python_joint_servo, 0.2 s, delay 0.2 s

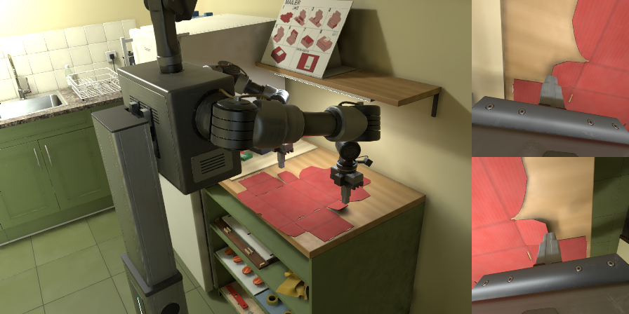R joints 78 11 -107 66 -67 -3 -33, 576 -142 55, 0 0 -100, -2 -100 0, 0. L joints 81 20 -114 69 -62 1 -40, 583 224 55, -1 0 -100, -3 -100 0, 0. Torso joints 895. Base. Camera -369 -974 843, 47 77 -43, 83 -55 -8
right.servo_j([1.358, 0.200, -1.871, 1.149, -1.175, -0.055, -0.582])
right.gripper.move(0.000)
left.servo_j([1.410, 0.348, -1.983, 1.207, -1.083, 0.022, -0.703])
left.gripper.move(0.000)
torso.move(0.895)
base.move(0.000, 0.000, 0.000)

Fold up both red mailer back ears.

right.servo_j([1.320, 0.192, -1.875, 1.105, -1.130, -0.056, -0.616])
left.servo_j([1.367, 0.344, -1.982, 1.167, -1.037, 0.024, -0.733])
